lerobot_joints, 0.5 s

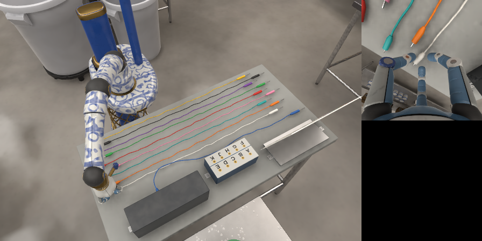R joints 25 59 -1 54 -2 73 -32, 593 -262 911, -11 0 -99, 99 13 -11, 29, tips 0 -23 146, 19 11 147, -20 12 147. Torso joints 554. Base. Camera 1084 -131 2007, -51 24 -83, 47 88 -4
{"j1.pos": 24.6, "j2.pos": 59.4, "j3.pos": -1.2, "j4.pos": 53.8, "j5.pos": -1.7, "j6.pos": 72.8, "j7.pos": -32.2, "grip.pos": 21, "thumb_x.pos": 0.0, "thumb_y.pos": -22.8, "thumb_z.pos": 146.5, "index_x.pos": 19.3, "index_y.pos": 11.3, "index_z.pos": 146.6, "middle_x.pos": -19.7, "middle_y.pos": 11.5, "middle_z.pos": 146.7, "t1.pos": 554.3, "forward.pos": 0.0, "left.pos": 0.0, "turn_left.pos": 0.0}

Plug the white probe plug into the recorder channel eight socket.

{"j1.pos": 24.6, "j2.pos": 60.4, "j3.pos": -1.2, "j4.pos": 55.2, "j5.pos": -1.6, "j6.pos": 70.2, "j7.pos": -32.1, "grip.pos": 13, "thumb_x.pos": 0.0, "thumb_y.pos": -17.1, "thumb_z.pos": 146.3, "index_x.pos": 14.2, "index_y.pos": 8.5, "index_z.pos": 146.3, "middle_x.pos": -14.2, "middle_y.pos": 8.7, "middle_z.pos": 146.4, "t1.pos": 554.3, "forward.pos": 0.1, "left.pos": 0.0, "turn_left.pos": 0.0}
